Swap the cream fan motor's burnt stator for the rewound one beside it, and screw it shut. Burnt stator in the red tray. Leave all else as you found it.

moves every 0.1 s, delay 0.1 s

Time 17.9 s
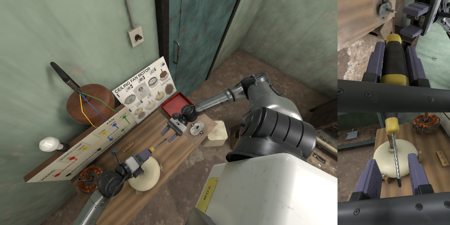C565 R499661291430516430429500571042e602614338 L477653270561550562549415522029e420620166

R520520521497502503540 L476492496513532543500
R514515515497501502540 L475493497510534542500
R508509509498501502535 L475495497508537540500e484459524
L476497498506540538500e487459527
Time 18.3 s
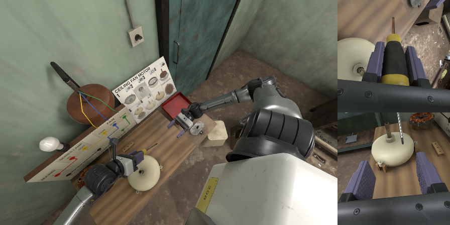C565 R508668300428510431431500572068e607615334 L468650268548573549588459475029e412606172

L478499500503543535500e491461531
L479501501500545533500
R500500500 L479503502497547530500
L480506502494548527500
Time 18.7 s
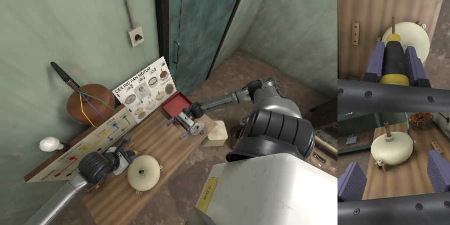C565 R509669301427508432431500573094e607616333 L458650267528592528565504424029e408590184

L481509502493549523500
L484513502492550519500
L488518501493550514500e508487528
L493522501496550508500
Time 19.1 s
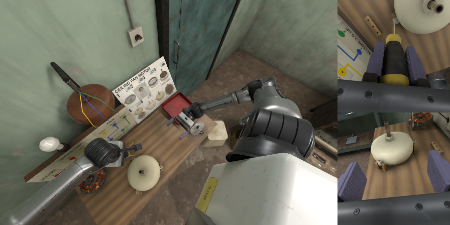C565 R509669301428509432431500573094e607616333 L450654268506600506496506400029e410580198

L496523501498550504500
L499521500499551501500
L500514500500540500500
L500506500500520500500
